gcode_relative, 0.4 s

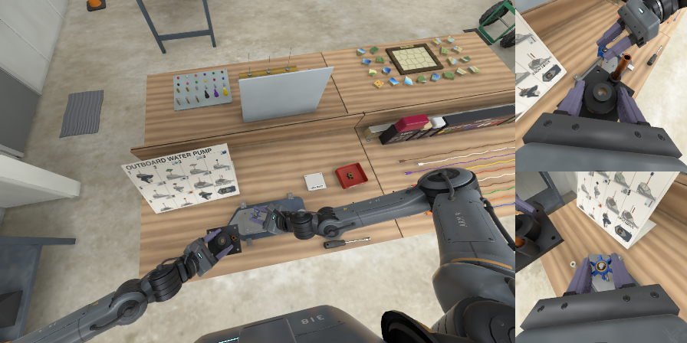R 321 -25 225, 39 66 -64, 86 -51 0, 37. L 250 106 272, 37 -67 -64, -88 -48 0, 59. Base. Head -12 69. Camera 215 -11 966, 36 -7 -93, -20 -98 0

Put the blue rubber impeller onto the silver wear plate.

T1 G91 G1 X0.3 Y0.1 Z-53.3 A0.0 B0.0 C0.0 S25.1
T2 G91 G1 X0.0 Y0.0 Z0.0 A0.0 B0.0 C0.0 S48.9
